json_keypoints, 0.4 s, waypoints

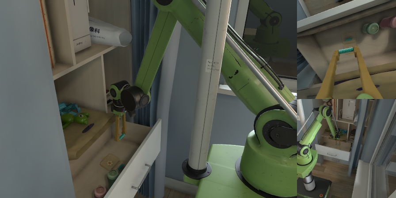R 287 642 213, 1 5 -100, -100 8 -1, 49. Camera -593 135 950, 82 33 -47, 38 -92 1
{"arm": {"points": [285.4, 635.2, 333.1, 321.0, 638.9, 213.4, 252.0, 644.3, 213.1]}}

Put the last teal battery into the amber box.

{"arm": {"points": [271.6, 646.7, 195.5, 301.7, 623.2, 77.5, 238.7, 628.5, 77.3]}}
